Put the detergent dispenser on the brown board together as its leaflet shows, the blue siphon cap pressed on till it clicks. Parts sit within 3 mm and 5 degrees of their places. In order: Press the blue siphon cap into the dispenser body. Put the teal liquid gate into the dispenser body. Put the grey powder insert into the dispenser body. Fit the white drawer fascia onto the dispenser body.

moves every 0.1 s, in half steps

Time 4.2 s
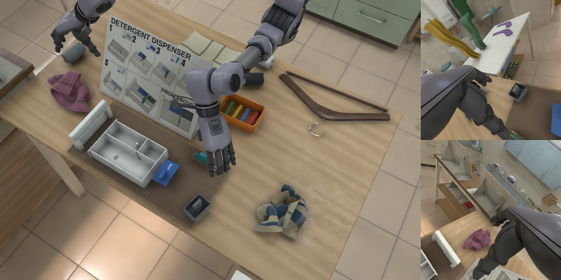C560 R407709446499600498403499522096t515488623i526605624m505606625r484606622l460602603e461694512 L502739374494600499467499594096t515512623i526395624m505394625r484394622l460398603e555696458

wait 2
Rr501490501l500498501
Rr504458494l505476507
Rr505437467l511447495
Rr504448447l512439467
Rr501476456l507460453
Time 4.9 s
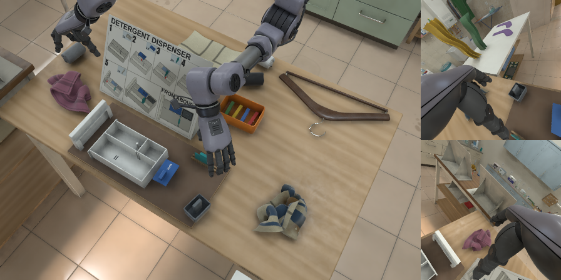C560 R407709446499600498403499522096t515488623i526605624m505606625r489544592l471549599e461694512 L502739374494600499467499594096t515512623i526395624m505394625r484394622l460398603e555696458

Rr500495478l502488465
Rr500499493l499501484
Rr500500495l500501494
B500500503
Rl500500498 B501499511
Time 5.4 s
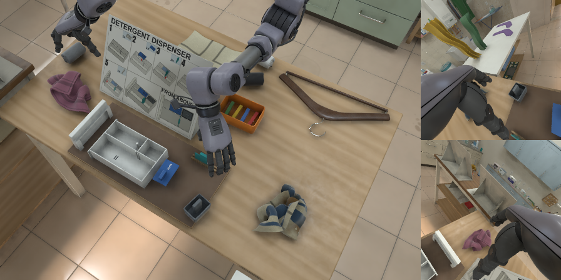C560 R408709446499600498402499522096t515488623i526605624m505606625r489540567l473537560e461694512 L502739374494600499467499594096t515512623i526395624m505394625r484394622l460398603e555696458

B503499523
B505498534
B506498545
B507498554
B508497563
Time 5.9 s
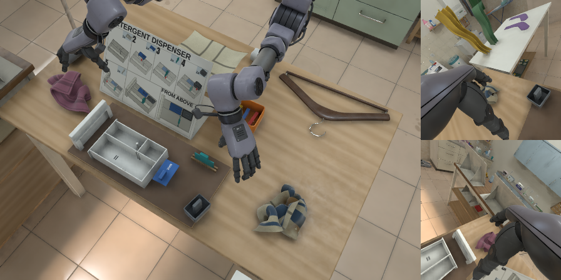C560 R418709426499600498400499508096t515488623i526605624m505606625r489540566l473538560e462694499 L521739368494600498454499589096t515512623i526395624m505394625r484394622l460398603e562696459

B509497569
B509497573
B509497575
B510496578
B510496578
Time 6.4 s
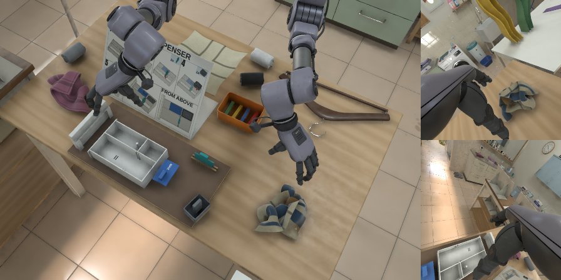C560 R446709392500600498402499480096t515488623i526605624m505606625r489540566l473538560e468694474 L562739365495600496431499572096t515512623i526395624m505394625r484394622l460398603e575696463

B509497574
B509497570
B509497566
B508497560
B506498551
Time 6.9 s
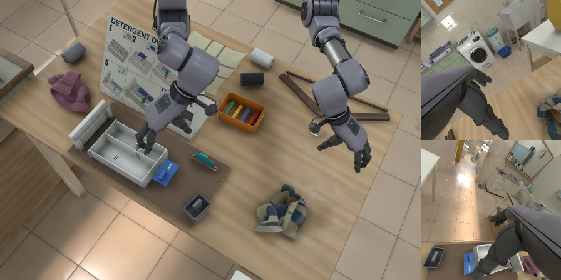C560 R479709368500600498410499456096t515488623i526605624m505606625r489540566l473538560e479694453 L598739372496600495415499552096t515512623i526395624m505394625r484394622l460398603e586696471

B505498542
B504499531
B503499519
B501500509
hold
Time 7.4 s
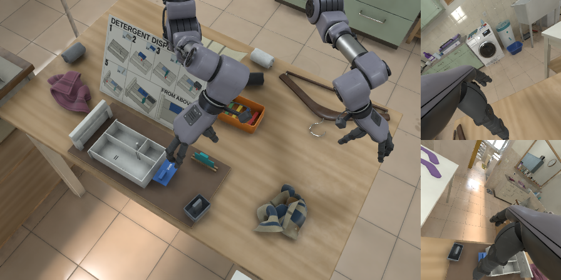C560 R494709361501600498415499447096t515488623i526605624m505606625r489540566l473538560e485694446 L612739377497600495410499543096t515512623i526395624m505394625r484394622l460398603e590696474

hold
hold
hold
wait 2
R494504498498502502500
R482510497494504508500
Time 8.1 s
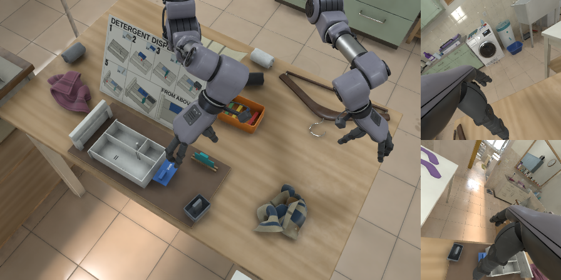C560 R494709361500600497415499447096t515488623i526605624m505606625r489540566l473538560e485694447 L612739378497600495410499543096t515512623i526395624m505394625r484394622l460398603e590696474

R468518497492506514500
R454526494487508518500
R442530494483508523500
R432532496479506531500
R422532499477504537500
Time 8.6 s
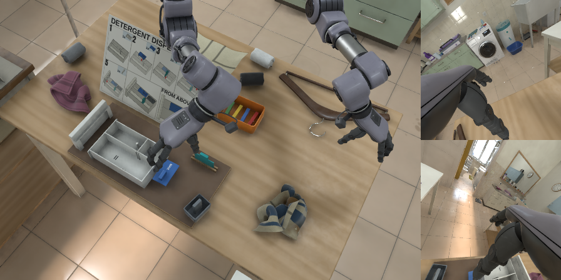C560 R479716359480597485415475454096t515488623i526605624m505606625r489540566l473538560e482698454 L612739377497600495410499543096t515512623i526395624m505394625r484394622l460398603e590696474

R416530503475502543500
R416526507472496547500
R424522513472486551500
R433518518474476557500
R447518522478466559500
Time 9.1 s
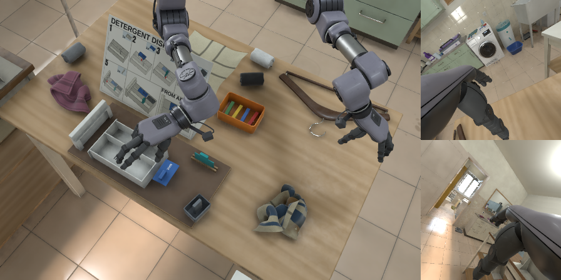C560 R457721361444573460440431459096t515488623i526606624m505606625r489540566l473538560e475703471 L612739378497600495410499543096t515512623i526395624m505394625r484394622l460398603e590696474

R469514519484456558500
R498498502484446552500
R525478481485438542500
R547468468489432534500
R563472464495428526500
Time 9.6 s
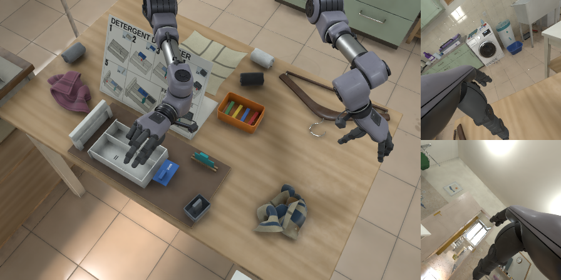C560 R459717358450540423499411455096t515488623i526606624m505606625r489540566l473538560e465704486 L612739378497600495410499543096t515512623i526395624m505394625r484394622l460398603e590696474

R573488468503430520500
R575504474511430520500
R568522486521436521500
R556538498527442521500e470490485
R546548508533446523500e477492483
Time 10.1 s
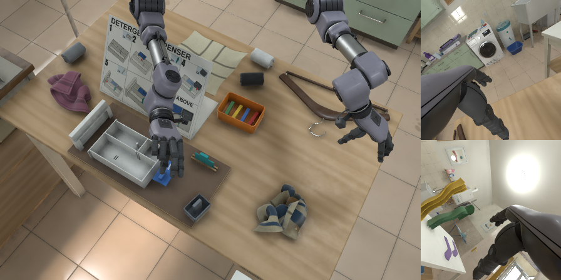C560 R479721352494547412544422456096t515488623i526606624m505606625r489540566l473538560e457702485 L612739378497600495410499543096t515512623i526395624m505394625r484394622l460398603e590696474

R531558517539452523500
R513560526541460523500
R497562534543466525500
R487562538545472526500
R475556537543480523500
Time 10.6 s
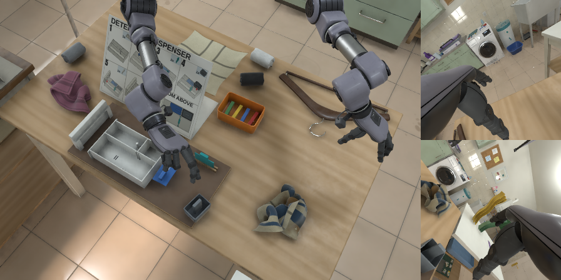C560 R482739361507578437575454452096t515488623i526606624m505606625r489540566l473538560e451699481 L612739378497600495410499543096t515512623i526395624m505394625r484394622l460398603e590696474

R467550539539484523500
R463542541537488521500
R463532537533492519500
R461528535531494519500
R465520529525498517500
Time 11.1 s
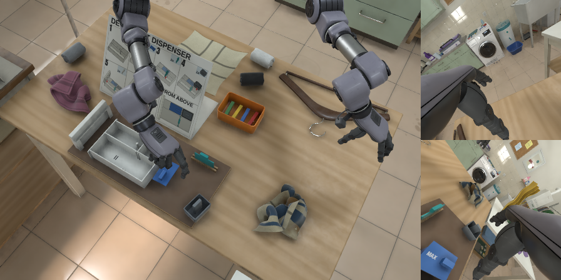C560 R472751372495594467586487451096t515488623i526606624m505606625r489540566l473538560e446697478 L612739378497600495410499543096t515512623i526395624m505394625r484394622l460398603e590696474

R471514523520500513500
R479510517516498511500
R486506512510498506500
R494502504504500502500
hold
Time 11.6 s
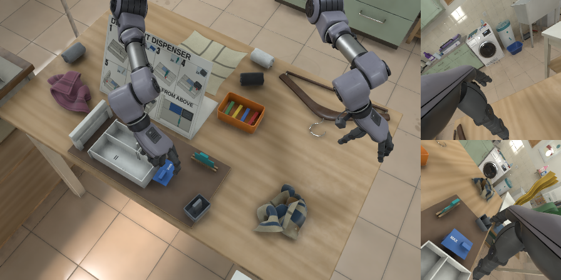C560 R466753377488597479587500450096t515488623i526606624m505606625r489540566l473538560e445696477 L612739378497600495410499543096t515512623i526395624m505394625r484394622l460398603e590696474

hold
R502520500t500502501i500499501m500498500
R502544500t500505501i500495501m500495500
R502560500t500508501i499492501m500492500
R500566500t500510501i499491500m500490500
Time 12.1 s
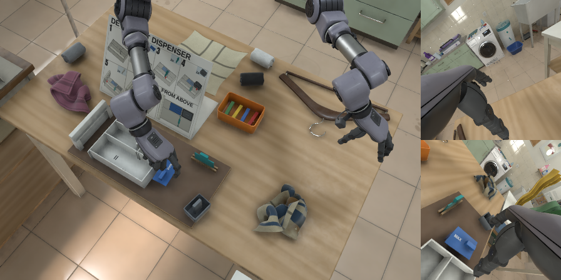C560 R466761377488597479587500450092t515493624i525598627m505602625r489540566l473538560e448698476 L612739378497600495410499543096t515512623i526395624m505394625r484394622l460398603e590696474

R500556500t500510500i499494499m500489500
R500540500t500511500m500489500
R500520500500502502500t500511500i500496499m500489500
Rt500511500i499493499m500489500
R500500500500500500500t500511500i499491500m500489500
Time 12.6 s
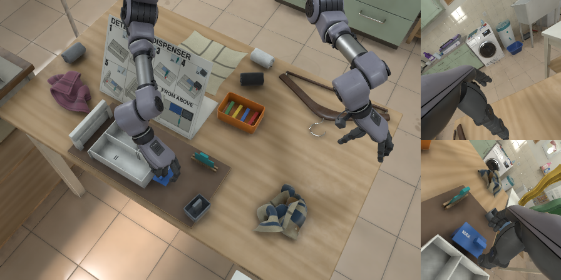C560 R466771377488597479586500450063t515509624i524589626m505585625r489540566l473538560e452699474 L612739378497600495410499543096t515512623i526395624m505394625r484394622l460398603e590696474

Rt500511500i499490500m500488500
Rt500510500i499489500m500488500
Rt500509500i499489500m500495500
Rt500502500i500495500m500496500
Rt500503500i500495500
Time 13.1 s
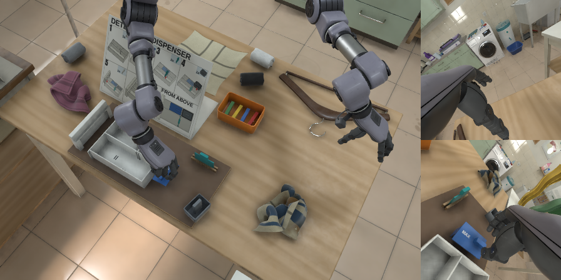C560 R466771377488597479586500450035t515523625i523573626m505571625r489540566l473538560e452699474 L612739378497600495410499543096t515512623i526395624m505394625r484394622l460398603e590696474

Ri500498500
Rt499500500i500499500
R500510500t500502500i500497500m500496500
R500520500t500505500i499495500m500495500
R500526498m500495500
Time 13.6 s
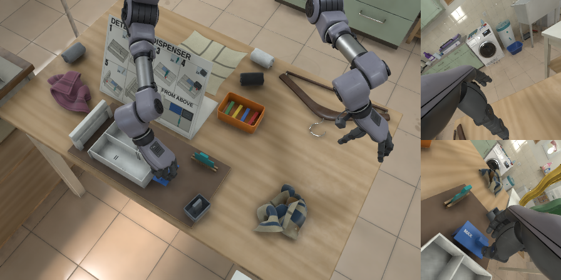C560 R466773377488597479586500450026t515526625i522568626m505566625r489540566l473538560e453699473 L612739378497600495410499543096t515512623i526395624m505394625r484394622l460398603e590696474

R500528498t500505500i499494500m500495500
R500524500t500505500i499494500m500495500
R500516502t500504500i499494500m500495500
R500508500t500505500i499494500m500495500
Rt500505500i499494500m500495500
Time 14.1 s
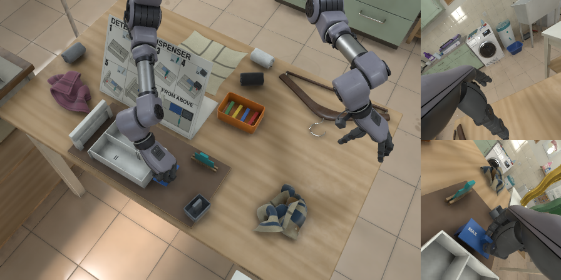C560 R466778377488597479586500450013t515532625i522560626m505559626r489540566l473538560e455699471 L612739377497600495410499543096t515512623i526395624m505394625r484394622l460398603e590696474

Rt500500499i499493500m500495500
Rt500500499i499493499m500499499
Rt500503499i499494499m500498499
Rt501511498i500497499m500497499r500500499l500500499
Rt502518496i500496498m500494498r500500497l500500497
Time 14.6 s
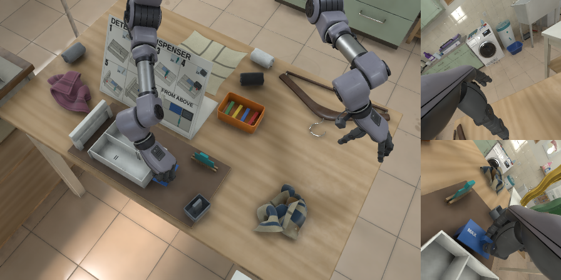C560 R466778377488597479586500450009t515533625i521556626m505557626r489540566l473538559e455699471 L612739377497600495410499543096t515512623i526395624m505394625r484394622l460398603e590696474

Rt502521493i499493496m500491496
R498502504i499491496r500500497
R500484502t502518494m500490495r500500497l500500498
R500462502t501517494r500500497l500500498
R494438506500492500500t501512496i499492497m500492496r500500497l500500498
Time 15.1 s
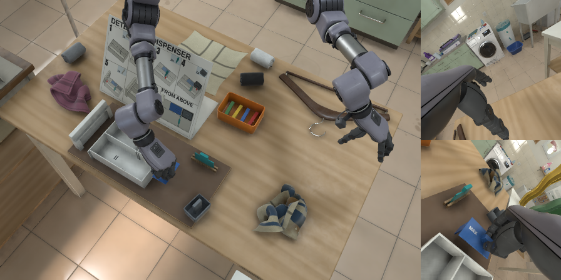C560 R466772377488597479587500450007t515535624i521557626m505557626r489540561l473538555e454699473 L612739378497600495410499543096t515512623i526395624m505394625r484394622l460398603e590696474

R488426514500482500500r500500497l500500498
R483434519500472500500t501514495l500501498
R479456525500466498500t501517495i499491497m500491496r500501497l500501498
R477472529500462498500t501518494m500491495l500501498
R475480529500462498500l500501498
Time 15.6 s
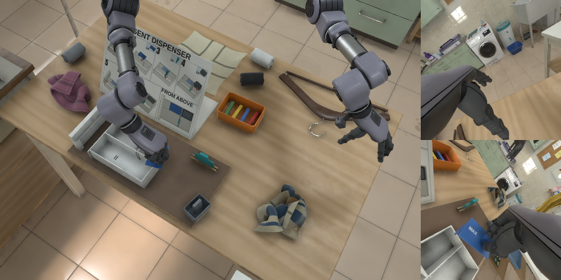C560 R461759384494597476597500477007t515534624i521556626m505556625r488541557l473539552e439693476 L612739378497600495410499543096t515512623i526395624m505394625r484394622l460398603e590696474

R477486529500462498500r500501499
R475490527498462498500
R475494527498462500500
R475498527498462500500r500501499l500501499
R477500529496462500500t501515495i499492497m500491496
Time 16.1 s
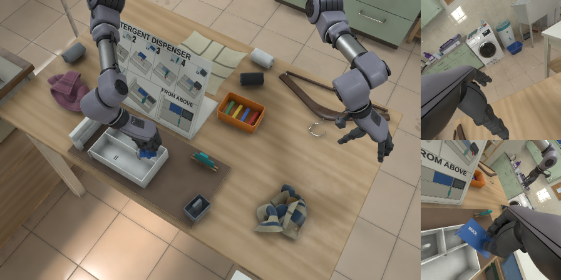C560 R455757391504596473599500513007t515534624i521556626m505556625r488542556l472540551e430687475 L612739378497600495410499543096t515512623i526395624m505394625r484394622l460398603e590696474

R477500529496462502500t501517494i499491497
R477500527496464504500t501513496i499493498m500492497r500501500
R477500525496464504500t501514495i499493497m500492496
R477500527498462504500t501512496
R477500529500462504500
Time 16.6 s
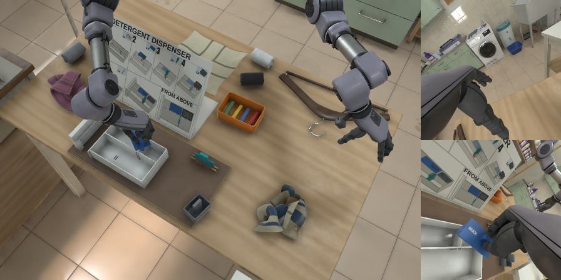C560 R449757399511595472588504547007t515534624i521556625m505556625r488543556l472540550e426684474 L612739378497600495410499543096t515512623i526395624m505394625r484394622l460398603e590696474

R477502527502464504500t501514495
R477502525504464502500t501513496i500494498m500493497
R477504523508464500500t501515496i499493498
R477506523510464500500t501516495m500491496
R481508521512468498500t501518494i499491497m500490495
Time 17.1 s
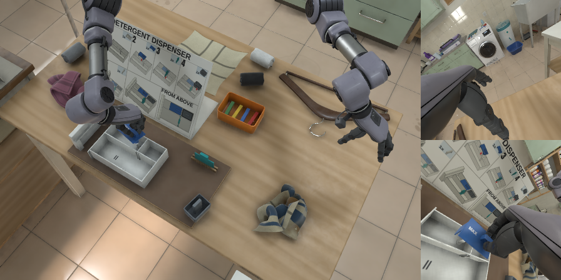C560 R443758407519596482567501574007t515534624i521556626m505556625r488543556l472540550e428684470 L612739378497600495410499543096t515512623i526395624m505394625r484394622l460398603e590696474

R483510519512472496500
R490520512508482498500
R496530504504492500500
R500524502
hold
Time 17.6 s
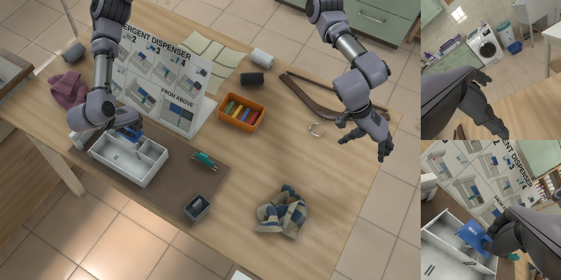C560 R442763409522597489558496581007t515534624i521556626m505556625r488543556l472540550e435687465 L612739378497600495410499543096t515512623i526395624m505394625r484394622l460398603e590696474

Rt501513496i500493498m500492496
Rt500512496i500494498
hold
R502500498502494502500
R504500496504488504500
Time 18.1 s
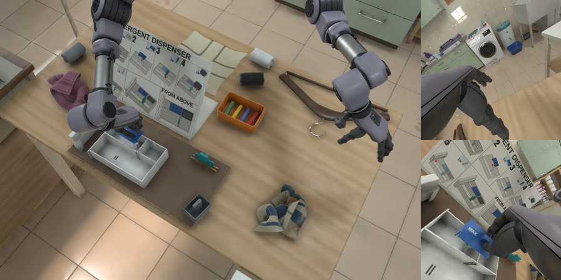C560 R442763409521597490555496583007t515534624i521556626m505556625r488543556l472540550e435688464 L612739378497600495410499543096t515512623i526395624m505394625r484394622l460398603e590696474

R506500496504490502500
R502500498
R498504500
R500506500
R502508500
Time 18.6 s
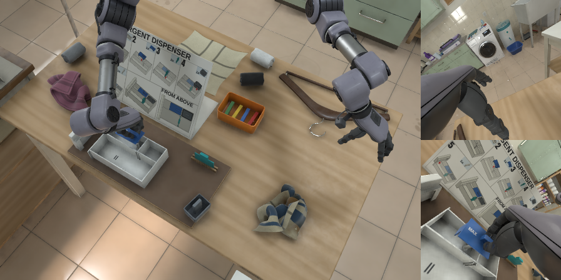C560 R442764409521597492553495585007t515534624i521556626m505556625r488543556l472540550e438689462 L612739378497600495410499543096t515512623i526395624m505394625r484394622l460398603e590696474

R500510500
R500510500
R500510500
R498512500
R500512500
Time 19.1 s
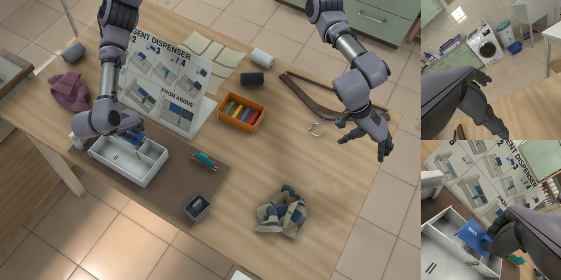C560 R442767409521597492553495585007t515534624i521556626m505556625r488543556l472540550e440689460 L612739378497600495410499543096t515512623i526395624m505394625r484394622l460398603e590696474

R500510500
R500512500
R500512500
R502510500
R500510500
